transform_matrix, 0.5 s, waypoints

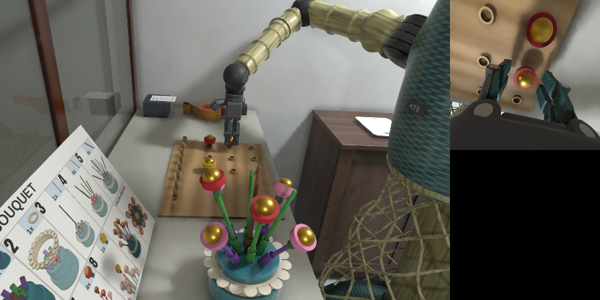R 536 -441 835, 0 0 -100, -14 -99 0, 60. Base. Camera 778 611 1324, -18 -87 -45, -98 17 6
matrix: 0.990 -0.144 -0.002 0.536 -0.144 -0.990 0.002 -0.441 -0.002 -0.002 -1.000 0.835; gripper: 0.060
base: 0.000 0.000 0.000

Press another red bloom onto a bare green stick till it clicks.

matrix: 0.990 -0.144 0.002 0.536 -0.144 -0.990 -0.005 -0.441 0.003 0.005 -1.000 0.823; gripper: 0.030
base: 0.000 0.000 0.001
